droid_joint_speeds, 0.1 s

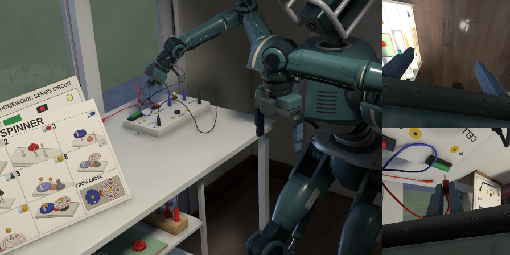R joints 59 128 -74 117 -94 37 -152, 305 -613 893, 57 -27 -77, 46 89 3, 11. L joints 122 37 -95 105 -62 97 -111, 396 130 1006, 0 0 -100, 0 100 0, 110. Torso joints 261. Base. Camera 1313 989 1615, -55 -72 -41, -78 63 -6

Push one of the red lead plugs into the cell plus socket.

[-0.01, 0.05, -0.14, 0.16, -0.22, -0.13, 0.15, 1.00, 0.00, 0.00, 0.00, 0.00, 0.00, 0.00, 0.00, 0.00, 0.000, 0.000, 0.000, 0.00]
